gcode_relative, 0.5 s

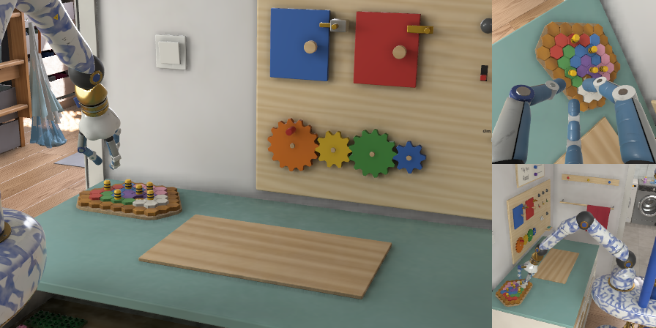R 659 90 135, 45 11 -89, 43 -90 11, 28, tips 0 -22 147, 19 11 146, -20 11 146. Base. Camera -830 -823 641, 89 34 -29, 36 -93 0

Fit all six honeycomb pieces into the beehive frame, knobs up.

G91 G1 X-46.8 Y-7.2 Z30.9 A0.0 B-15.5 C-0.7 S28.5
